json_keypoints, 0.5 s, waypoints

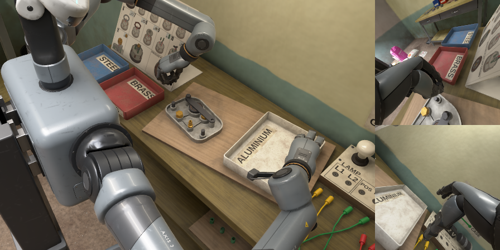R 540 -289 195, 49 19 -85, 73 45 52, 96, tips 17 -13 122, 29 106 123, 6 107 125, -18 107 121. L 468 247 121, 10 12 -99, 89 -45 3, 8, tips 16 -34 124, 25 -59 125, 6 -58 124, -14 -43 56. Camera -61 -655 969, 39 58 -72, 84 -54 2
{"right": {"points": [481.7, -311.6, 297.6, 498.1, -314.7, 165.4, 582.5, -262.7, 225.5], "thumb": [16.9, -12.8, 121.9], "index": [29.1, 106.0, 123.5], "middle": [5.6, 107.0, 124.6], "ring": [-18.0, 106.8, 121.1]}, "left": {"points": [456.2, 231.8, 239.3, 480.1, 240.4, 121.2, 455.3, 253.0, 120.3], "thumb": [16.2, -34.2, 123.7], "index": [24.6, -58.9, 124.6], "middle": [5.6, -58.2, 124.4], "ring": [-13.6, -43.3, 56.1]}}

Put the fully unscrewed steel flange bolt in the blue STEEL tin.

{"right": {"points": [481.6, -310.8, 297.9, 498.0, -314.1, 165.6, 582.5, -262.1, 225.7], "thumb": [16.8, -12.7, 121.9], "index": [29.1, 105.9, 123.5]}, "left": {"points": [400.6, 349.1, 229.5, 436.6, 378.9, 118.5, 420.1, 390.2, 118.0], "thumb": [18.3, -49.4, 118.7], "index": [23.6, -49.1, 120.8], "middle": [5.6, -52.4, 121.6], "ring": [-13.4, -42.7, 56.3]}}
